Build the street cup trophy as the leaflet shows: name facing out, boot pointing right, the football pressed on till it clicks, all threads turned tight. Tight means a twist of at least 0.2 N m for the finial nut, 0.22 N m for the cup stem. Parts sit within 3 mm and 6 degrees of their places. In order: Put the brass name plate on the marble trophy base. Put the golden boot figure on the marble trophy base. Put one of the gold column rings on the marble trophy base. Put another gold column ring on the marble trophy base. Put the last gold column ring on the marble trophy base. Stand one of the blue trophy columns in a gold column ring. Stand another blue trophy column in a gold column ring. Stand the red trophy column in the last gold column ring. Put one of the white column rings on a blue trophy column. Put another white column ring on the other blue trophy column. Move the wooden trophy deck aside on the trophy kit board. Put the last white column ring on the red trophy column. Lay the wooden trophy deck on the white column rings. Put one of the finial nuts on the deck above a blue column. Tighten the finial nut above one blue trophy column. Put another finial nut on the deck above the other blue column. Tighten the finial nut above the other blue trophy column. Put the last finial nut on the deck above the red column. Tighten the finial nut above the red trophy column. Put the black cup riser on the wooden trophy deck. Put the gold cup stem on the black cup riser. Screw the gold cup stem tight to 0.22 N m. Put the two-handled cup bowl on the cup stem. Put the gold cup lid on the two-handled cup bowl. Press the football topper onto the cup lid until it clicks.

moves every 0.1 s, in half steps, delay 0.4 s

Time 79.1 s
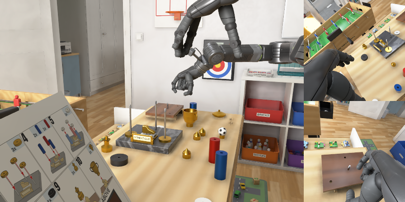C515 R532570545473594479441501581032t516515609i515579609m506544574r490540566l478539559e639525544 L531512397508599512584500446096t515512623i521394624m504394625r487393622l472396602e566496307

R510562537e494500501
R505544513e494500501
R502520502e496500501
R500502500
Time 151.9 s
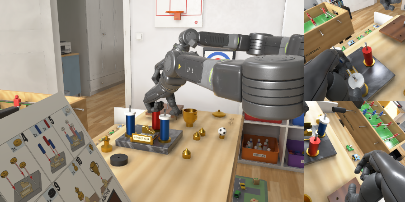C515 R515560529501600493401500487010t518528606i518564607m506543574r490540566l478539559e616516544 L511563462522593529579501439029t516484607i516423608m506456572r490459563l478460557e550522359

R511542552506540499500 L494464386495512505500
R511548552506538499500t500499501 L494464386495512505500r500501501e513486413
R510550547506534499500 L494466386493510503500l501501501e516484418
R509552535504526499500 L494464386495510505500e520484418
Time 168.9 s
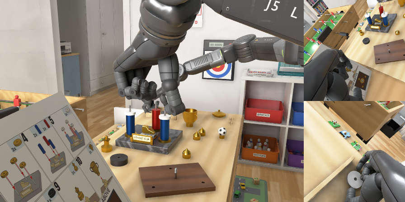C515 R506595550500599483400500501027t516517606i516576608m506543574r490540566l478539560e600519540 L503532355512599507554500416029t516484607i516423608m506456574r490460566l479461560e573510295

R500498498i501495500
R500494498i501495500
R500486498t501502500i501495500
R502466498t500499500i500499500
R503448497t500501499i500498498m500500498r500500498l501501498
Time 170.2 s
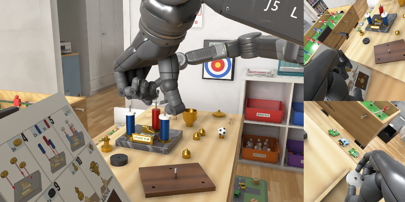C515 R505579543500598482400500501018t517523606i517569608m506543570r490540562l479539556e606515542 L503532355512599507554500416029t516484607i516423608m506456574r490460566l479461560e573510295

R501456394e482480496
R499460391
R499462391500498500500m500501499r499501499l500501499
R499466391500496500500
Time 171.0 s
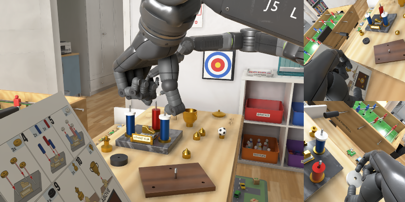C515 R505561503500599483400500498018t517523607i517569608m507544565r490541558l478541553e601510541 L503532355512599507554500416029t516484607i516423608m506456574r490460566l479461560e573510295

R503510484
hold
R502498498
hold
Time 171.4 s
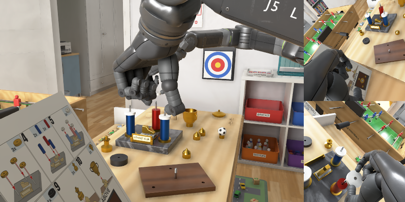C515 R504558487501598482400500496018t517523607i517569608m507544565r490542558l478542552e596508538 L503532355512599507554500416029t516484607i516423608m506456574r490460566l479461560e573510295

hold
hold
hold
R502498502
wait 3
R502506500504500499500
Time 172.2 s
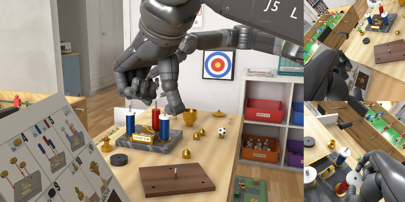C515 R504559487501598482400500496018t517523607i517569608m507544565r490542558l478542552e596508538 L503532355512599507554500416029t516484607i516423608m506456574r490460566l479461560e573510295

R502514500505500497500
R502516498505500497500e489492495
R502510498
R502504498
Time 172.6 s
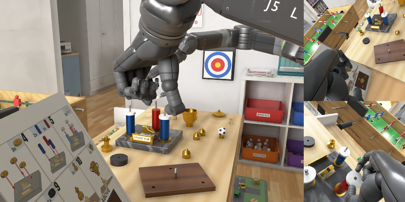C515 R504560487501598483400500496018t517523607i517569608m507544565r490542558l478542552e596508538 L503532355512599507554500416029t516484607i516423608m506456574r490460566l479461560e573510295

R502504498
R502506500
R502506500
hold
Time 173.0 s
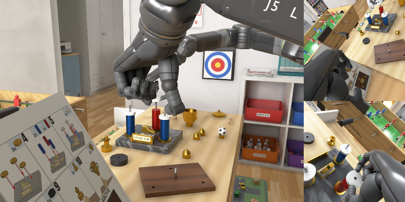C515 R504563487502599485400502496018t517523607i517569608m507544565r490542558l478542552e595507538 L503532355512599507554500416029t516484607i516423608m506456574r490460566l479461560e573510295

R502500498
hold
hold
hold
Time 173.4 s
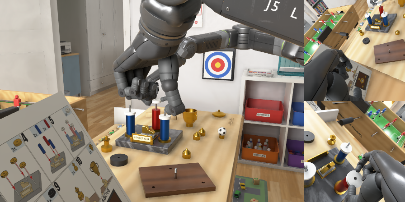C515 R504564487502599485400502496018t517523607i517569608m507544565r490542558l478542552e595507538 L503532355512599507554500416029t516484607i516423608m506456574r490460566l479461560e573510295

R502512498
R502524498
R502530498
R502524498
R502516498
R502508498
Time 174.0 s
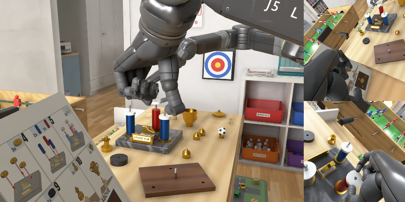C515 R505567487502599485400502496018t517523607i517569608m507544565r490542558l478542552e594508538 L503532355512599507554500416029t516484607i516423608m506456574r490460566l479461560e573510295

hold
hold
hold
Rt500501500i500497499 L500498520t500499500i500501500
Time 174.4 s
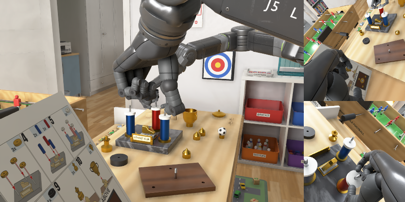C515 R505571487502599485400502496018t517523607i517569608m507544565r490542558l478542552e594509538 L503532355512599507554500416029t516484607i516423608m506456574r490460566l479461560e573510295

Rt500499500i500499500 L498498545
Ri500501500 L498498573500502500500
Rt500498500i500502500 L498498592
R502496500t500498500i500502500 L498498604
R502490500t500497500i500503500 L497496606
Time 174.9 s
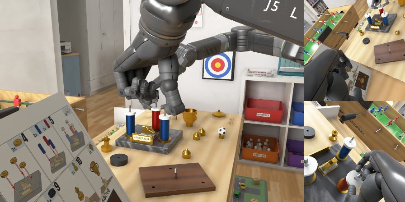C515 R505571487502599485400502496018t517523607i517569608m507544565r490542558l478542552e594509538 L503532357512599508554500416028t516483607i516423608m506456574r490460566l479461560e571510297

R500470500t499494500i499507499m500499504r500500502l500499502 L496496603e462486559
R501448496t499496500i499506499m500500506l501498505 L497496596e470486555
R503432488500496500500m500499507r500499506 L499498580e475488550
R505430479502488500500m500500505l500500503 L500498557
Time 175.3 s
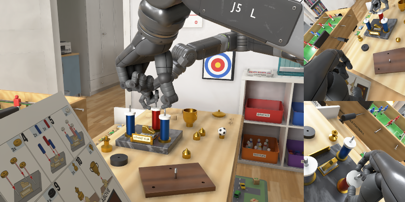C515 R505570487502599485400502496023t517520607i517572608m507544565r490542558l478542552e594509538 L502532377512599507553500415027t516483607i516424608m506456574r490460566l479461560e564510306

R506442462502478500500m500500504r500499505l500500502 L500498529502502500500
R507464448504470501500r500500502l500500502
R507480438504464501500r500500502l501499502
R508494434504462501500 L502498498
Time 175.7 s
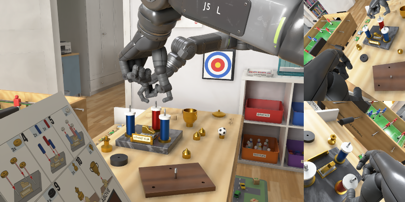C515 R505559486503599485400502493029t516516607i516578607m506543572r490541563l479540557e594506538 L501532394512599507554500416027t516483607i516424608m506456574r490460566l479461560e559507316

R511502433502460500500e467490483
R511508433502460500500e465490480
R511512433502460502500
R509516432502460502500
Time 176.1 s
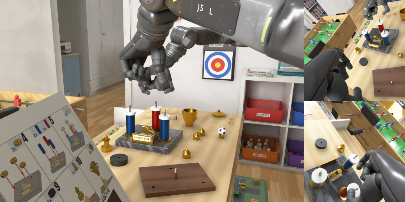C515 R506555477505599488403502474029t516516607i516578607m506544574r490541565l479539559e590504535 L501532395512599508553500415027t516483607i516424608m506456574r490460566l479461560e558507317

R511520433503460503500
R509520432503460503500
R511522433502460502500
R511524433502460502500e458506468
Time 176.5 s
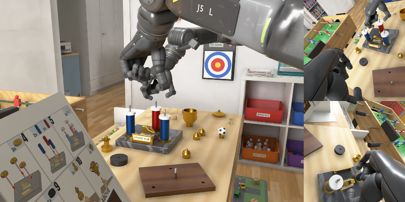C515 R508558463507599492415502447029t516516607i516578607m506544574r490540566l479539559e583504531 L501532395512599508553500415027t516483607i516424608m506456574r490460566l479461560e558507317

R511526433502460502500
R511526433501460504500
R511528433501460504500
R511528433501460504500
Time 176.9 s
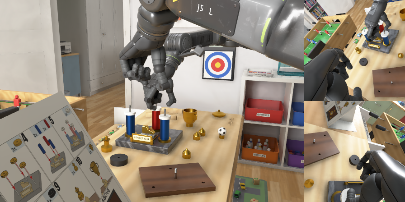C515 R509562452507600495430502428029t516516607i516578607m506544574r490540566l479539559e575505526 L501532395512599508553500415027t516483607i516424608m506456574r490460566l479461560e558507317

R511530433501460504500
R511532433499462504500e457522452
R510534435499462504500
R510532435501460504500
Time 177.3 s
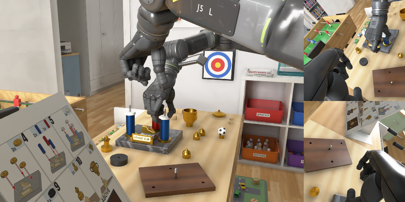C515 R511568437506600499455501411029t516516607i516578607m506544574r490540566l479539559e567508519 L501532395512599508553500415027t516483607i516424608m506456574r490460566l479461560e558507317

R512534435501460504500
R510536435499460504500
R510536435499462504500
R511536439499462504500e469530438
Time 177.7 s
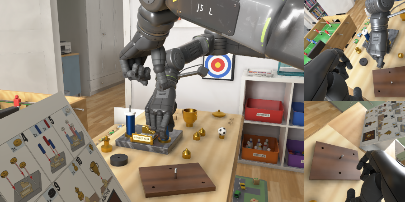C515 R512575425503600500480501402029t516516607i516578607m506544574r490540566l479539559e559513509 L501532395512599508553500415027t516483607i516424608m506456574r490460566l479461560e558507317

R509530449500468502500
R508524463500476502500
R504512480
R504504493
